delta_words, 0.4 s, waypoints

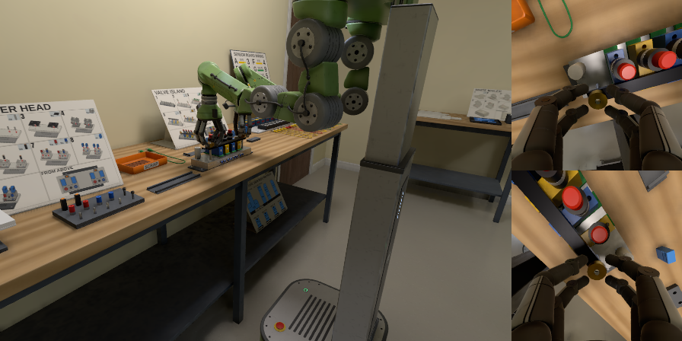R -49 294 1306, 0 100 0, -36 0 93, 25, tips 18 -20 147, 18 21 146, -18 21 147, -18 -20 147. L -168 294 1125, 0 100 0, 79 0 61, 25, tips 18 21 147, 18 -20 146, -18 -20 147, -18 21 146. Base. Camera 397, 1 34 94, 100 -4 0

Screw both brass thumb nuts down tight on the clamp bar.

R up 37 away 2 tipaway 0 open 5t500497500i500502500m500502500r500497500 L left 1 up 28 open 4t500502500i500497500m500497500r500502500 B500500501
